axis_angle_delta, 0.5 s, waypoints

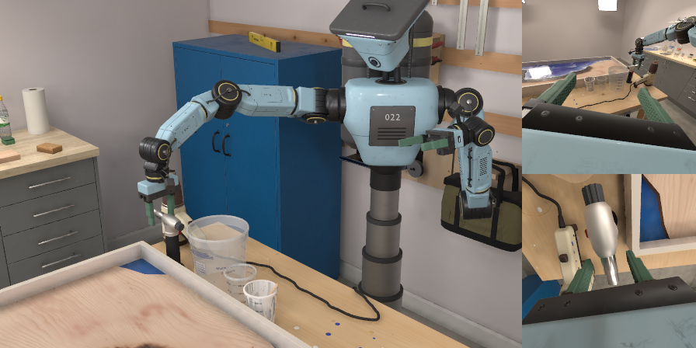R 394 -690 153, 0 1 -100, 76 -64 -1, 60. L 365 30 368, 39 -92 -7, -91 -38 -19, 110. Camera 2045 -242 889, -94 -9 -34, -8 100 -2

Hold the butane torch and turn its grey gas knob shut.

right position: 3.6 3.5 0.0; rotation: -0.06 0.03 -1.00 1.0
